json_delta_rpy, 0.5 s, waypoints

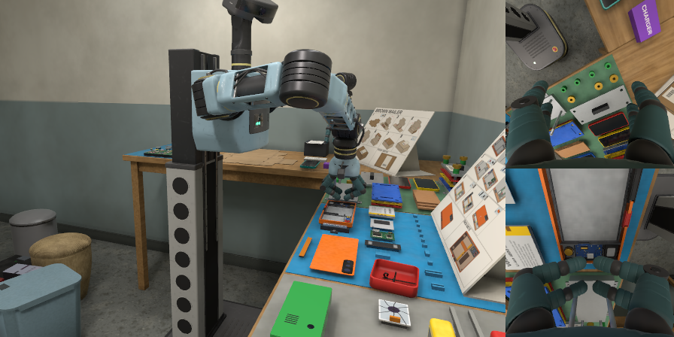R 382 -31 27, 1 17 -98, -100 1 -1, 7, tips 19 -11 110, 19 12 109, -19 11 109, -19 -11 109. L 331 370 154, 0 0 -100, 50 87 0, 112, tips 19 66 131, 19 -66 131, -19 -66 131, -19 66 131. Base. Camera 448 -1014 321, -32 92 -21, 94 33 1

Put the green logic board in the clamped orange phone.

{"right": {"position": {"x": 25.2, "y": -61.2, "z": 6.9}, "rotation": {"roll": -3.4, "pitch": 0.4, "yaw": -31.0}, "grip": 0.10, "thumb": {"thumb_x": 0.0, "thumb_y": -2.0, "thumb_z": 0.0}, "index": {"index_x": 0.0, "index_y": 2.0, "index_z": 0.0}, "middle": {"middle_x": 0.0, "middle_y": 2.0, "middle_z": 0.0}, "ring": {"ring_x": 0.0, "ring_y": -3.0, "ring_z": 0.0}}, "left": {"position": {"x": 0.1, "y": -0.1, "z": 0.0}, "index": {"index_x": 0.0, "index_y": -0.1, "index_z": 0.0}, "middle": {"middle_x": 0.0, "middle_y": -0.1, "middle_z": 0.0}, "ring": {"ring_x": 0.0, "ring_y": 0.1, "ring_z": 0.0}}, "base": {"forward": 0.0, "left": -0.1, "turn_left": 0.0}}
